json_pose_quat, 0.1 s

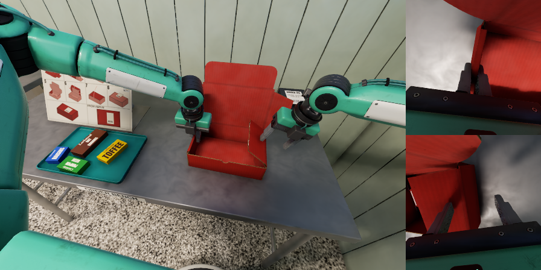R 557 -135 100, 14 28 -95, 2 -96 -28, 74. L 562 134 54, 14 0 -99, -3 -100 0, 9. Base. Head 12 44. Camera 134 16 500, 70 15 -70, 21 -98 0
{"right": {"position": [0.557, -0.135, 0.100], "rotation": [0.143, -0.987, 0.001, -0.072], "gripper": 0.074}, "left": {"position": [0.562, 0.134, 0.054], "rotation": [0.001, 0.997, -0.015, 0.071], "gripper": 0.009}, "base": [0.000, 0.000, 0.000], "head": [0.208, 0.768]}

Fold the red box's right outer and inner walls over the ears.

{"right": {"position": [0.557, -0.111, 0.092], "rotation": [0.102, -0.992, 0.003, -0.072]}, "left": {"position": [0.561, 0.133, 0.050], "rotation": [0.000, 0.998, -0.015, 0.068], "gripper": 0.005}, "head": [0.209, 0.767]}
